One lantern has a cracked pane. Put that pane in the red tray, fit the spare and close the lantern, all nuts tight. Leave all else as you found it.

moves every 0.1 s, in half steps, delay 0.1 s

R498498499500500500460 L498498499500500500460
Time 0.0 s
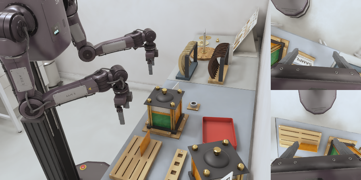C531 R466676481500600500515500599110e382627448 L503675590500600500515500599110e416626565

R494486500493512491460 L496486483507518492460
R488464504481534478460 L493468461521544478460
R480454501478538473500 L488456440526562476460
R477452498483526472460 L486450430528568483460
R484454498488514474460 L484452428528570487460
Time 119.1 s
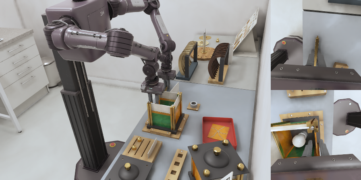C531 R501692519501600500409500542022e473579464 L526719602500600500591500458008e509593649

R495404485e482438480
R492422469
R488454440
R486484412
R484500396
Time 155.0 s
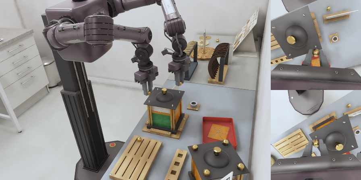C531 R495664505500600500575500566021e460561450 L536664521500600500575500566021e525567589

R499536504 L497538503
R501540503 L497542501
R499534502 L499534502
R497522501 L497522501
R497514501 L497512501
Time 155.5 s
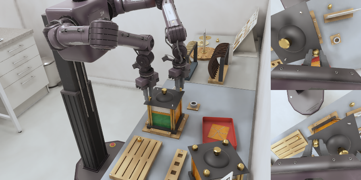C531 R495673506500600500575500566021e462566451 L536673521500600500575500566021e525572588

R497510501 L497508501
R497508501 L497508501
L497506501
L499502504
hold
hold
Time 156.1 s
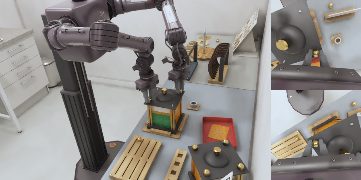C531 R495675506500600500575500566021e463568451 L535675521500600499575500566021e525574588

R499502502500550500500 L499502504502550501500
R499502502500600500500 L499502504503600499500e494472483
R499502502502614501500 L499502504501614498500
R499502502502616501500 L499502504500616500500e491470479
R499502502500618500500 L499502504500616500500
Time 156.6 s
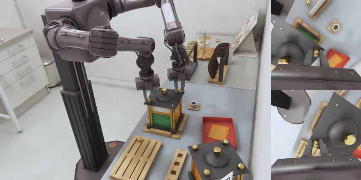C531 R495675506500600500600500502021e462572450 L535675521500600500600500502021e524569585

R499502502500618500500 L499502504501616498500
R499502502500618500500 L499502504501616498500
R497502501500616500500e497516497 L499502504501618498500e497500490
R497502501502616501500e500498500 L499502504500618500500e503512499
R497502501502618501500 L499502504500616500500
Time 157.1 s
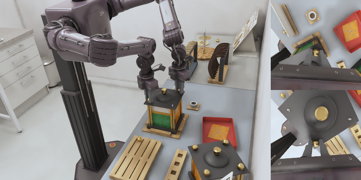C531 R496675506500600500545500411021e461579448 L535675521500600500545500411021e522563582

R497502501500618500500e501500503 L499502504500616500500e498498495
R497502501500618500500 L499502502500616500500e502510501
R497502501502618501500e502504501 L499502502500616500500e501508498
R497502501502616501500e501498503 L499502502498616499500e500504496
R497502503500616500500 L499502502500616500500e501504498
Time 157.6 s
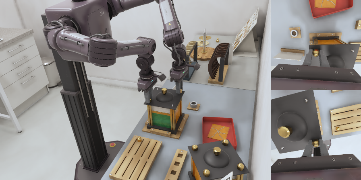C531 R496675505500600500439500421021e460579447 L535675521500600500439500420021e522563582

R497502503500618500500e501502503 L499500502500616500500e501506498
R497502503502618501500e502500501 L499500502500616500500e501506498
R497502503502616501500e502500501 L499500502500616500500e498502493
R497502503502616501500e502500501 L499500502500616500500e498502493
R497502503502618501500e502504501 L499500502500616500500e500504496
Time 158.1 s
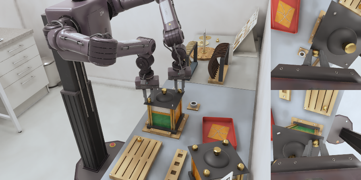C531 R495675505500600500402501520021e460578447 L535675521500600500402500520021e522563582

R499502504502618501500e503500503 L499500502500616500500e501506498
R499502504502618501500 L499500502500616500500
R499502504500616500500e502506501 L497500501500616500500
R499502504500608500510e505498504 L497502501500608500510
R499502504502568501508 L497502501500566500508
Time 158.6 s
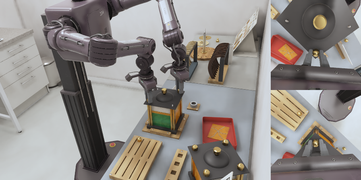C531 R495675505500600499474501597021e461579447 L536675521500600500475500597021e521560580

R499502502502524501500 L499502504500522500500
hold
L499500502
hold
hold
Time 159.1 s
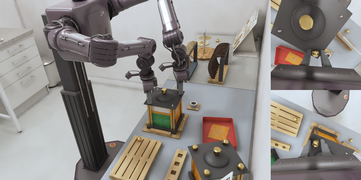C531 R495676505500600500494500600029e461579447 L536676521500600500494500600029e519558578

hold
hold
hold
R497498501500450500500 L499498502500450500500
R497498501500400500500e506476507 L497498501500400500500
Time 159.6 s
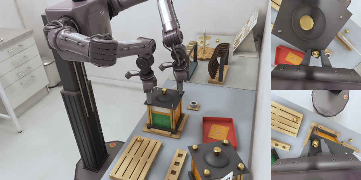C531 R495675505500600500489500599029e460579447 L536675521500600500488500599029e519558578

R499498502498386499500 L497500501500386500500
R499498504498386499500 L499498502500384500500
R497500503500386500500e508472512 L499498502500384500500
R498500499500384500500 L497500501500384500500
R500498500500384500500 L497500501500386500500
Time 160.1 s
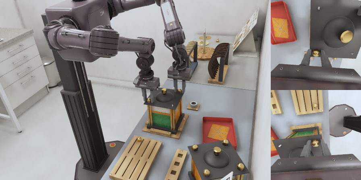C531 R495675506500600500411500545029e462572450 L536675521500600500410500544029e523567584

R497498501500384500500e505472510 L497498501500386500500
R497498501501384498500 L497498501500384500500
R497498501500384500500e508470518 L497498501500384500500
R499498502500384500500 L497498501501384498500
R499500502500384500500 L499500502501384498500e502524501
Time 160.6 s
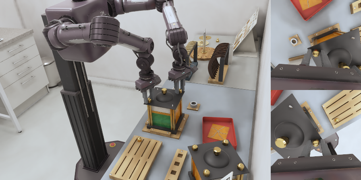C531 R495675506500600500428500431029e464564453 L536675521499600500429499430029e525576588

R497500501500384500500e509470522 L497500501500386500500e499510497
R498498499501384498500 L497498501500384500500e500502496
R498498499501386498500e504486512 L497498501500384500500e501502496
R496498500500386500500 L496498500500386500500e500500494
R497498501500384500500e503502503 L498498499500384500500e500502496
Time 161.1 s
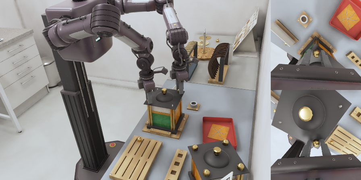C531 R495675506500600500531500405029e465556458 L536675521500600500532500405029e525579589

R498500499500384500500e501506498 L497500501500384500500e498502495
R498500499500384500500e501504498 L497500501500384500500e498496493
R500498500501384498500e501506498 L497498501500384500500e498500493
R497498501501386498500e501500503 L497498501500384500500e498502493
R497500501500386500500e502504501 L497498501500386500500e500504496
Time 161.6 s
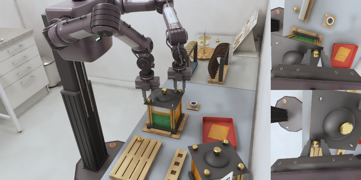C531 R495675506500600500597500476029e465556459 L536675521500600500597500476029e525578589

R497500501498384499500 L497498501500386500500e500504494
R500498500500392500481e504484517 L499500502500392500481e500502496
R499498502500434500500 L497498501500434500500
R497498501500478500500 L497498501500478500500
hold
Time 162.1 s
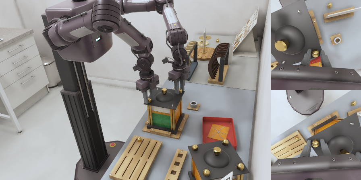C531 R495675506500600500576500565029e466553461 L536675521500600500576500565029e525579589

hold
hold
R500498500500508500500 L499500502500508500500
R500498500500550500500 L499500502500550500500
R500498500500594500500 L499500502500594500500e498472489
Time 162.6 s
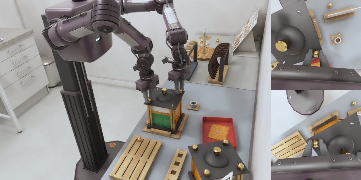C531 R495675506500600500580500560021e466554461 L535675521500600500580500561021e525579589

R498498499500612500500 L499500502500612500500
R498498499500616500500 L499500502501616498500
R497498501500616500500 L499500502501616498500
R497498501500616500500 L499500502500616500500e492468482
R497498501500616500500 L499500502500616500500
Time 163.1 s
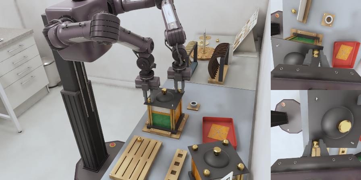C531 R495675506500600500590500457021e464562454 L535675521500600500591500458021e524571586

R497498501500616500500e497526490 L499500502499616497500
R497498501500616500500 L499500502499616497500
R497498501500616500500 L499500502501616498500e493486485
R497498503500616500500 L499500502501616498500e496496492
R497498503500614500500 L499500502500616500500e500504496
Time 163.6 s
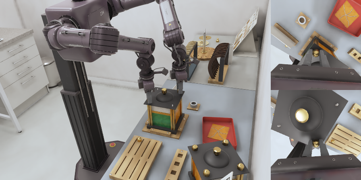C531 R496676505500600500501500400021e463570450 L535675521500600500502500400021e522563582

R497498503502614501500 L499500504500616500500e500504496
R497498503502616501500 L499500504500614500500e501506498
R497498503500616500500 L499500504500614500500e501506498
R497498503500616500500 L499500504498616499500e501506498
R497498503500616500500e500508500 L499500504500616500500e500504496
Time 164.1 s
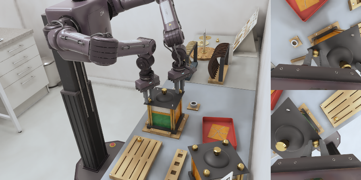C531 R495676505500600500416500446021e461578448 L535675521500600500417500445021e522563582

R499498504502616501500e502500501 L499500504500616500500e497502490
R499498504502614501500e502500501 L499500504500616500500e498498495
R499498504500616500500e503498503 L499500504500616500500e501506498
R499498504500616500500e502502501 L499500504500616500500e503512499
R499498504500616500500e504500501 L499500504500616500500
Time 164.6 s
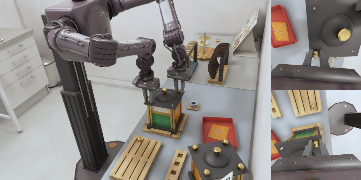C531 R495676505500600500421500561021e461579448 L535676521500600500420500561021e522563582

R499498504500616500500e502502501 L499500502500616500500
R499498504500608500510 L499500502500608500510
R499498502500566500508 L499500504500566500508
L499500504501522498500
hold
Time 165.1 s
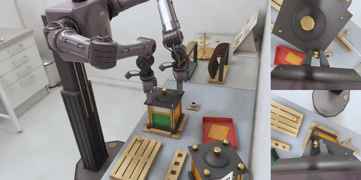C531 R495676505500600500494500600021e460581447 L535676521500600500493500600021e520559579

L499498502
R499500502500500500500
hold
hold
R497498501
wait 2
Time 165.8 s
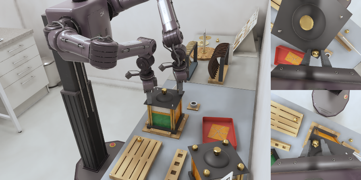C531 R495676506500600500494500600029e460581447 L536676521500600501493499600029e519558578

R497498501500450500500e503486503 L497500501500450500500e500504494
R497498501500400500500 L497500501500400500500e518538520
R497500501500386500500 L497498501500386500500
R499500502500386500500 L500500504500386500500
R499498502501384498500e505474508 L499498502498384499500
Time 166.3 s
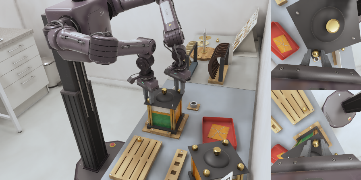C531 R495676505500600500431500572029e461577448 L535675521500600501430499571029e522564582

R497498501501384498500 L497498501500384500500
R497498501500384500500 L497498503500384500500
R497498501498384499500e510470514 L497500501500384500500e505528508
R497500501498384499500 L497500501500384500500
R499498502500384500500 L497498501500386500500
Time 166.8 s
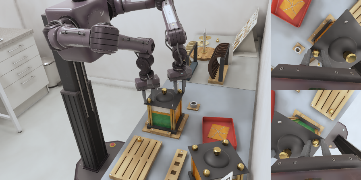C531 R495676506500600500405500469029e463570451 L536676521500600500405499468029e525573587

R497498501500384500500e507470515 L499500502500386500500
R497498501500384500500e505480510 L499498502500384500500e500518500
R497498501500386500500e507470520 L497498501500384500500e500508496
R498500499500386500500 L497498501501384498500e500502494
R498498499501384498500 L497498501500384500500e500504496
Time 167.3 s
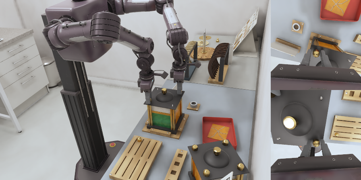C531 R495676506500600500487500401029e465561455 L536676521500600500488500401029e525579589

R497498501501384498500e503484514 L497498501500386500500e500502494
R497498501500384500500e503494510 L497500501500384500500e498500493
R499498502500384500500e502504501 L496498499500384500500e498502493
R500498500500384500500e502502501 L498498499500384500500e498498493
R498500499500384500500e502504501 L497500501500384500500e498500493
